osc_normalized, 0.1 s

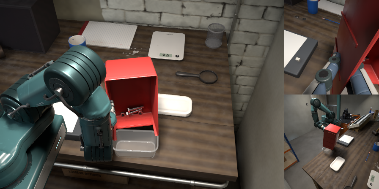R 250 272 205, -19 89 -41, 93 29 22, 0, tips 0 9 125, 10 21 132, -10 17 132. Camera 460 -301 897, -11 68 -72, 99 15 -1

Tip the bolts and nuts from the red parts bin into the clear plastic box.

[0.000, 0.000, 0.000, 0.000, 0.000, 0.000, 1.00, 0.000, 0.000, 0.000, 0.000, 0.000, 0.000, 0.000, 0.000, 0.000]
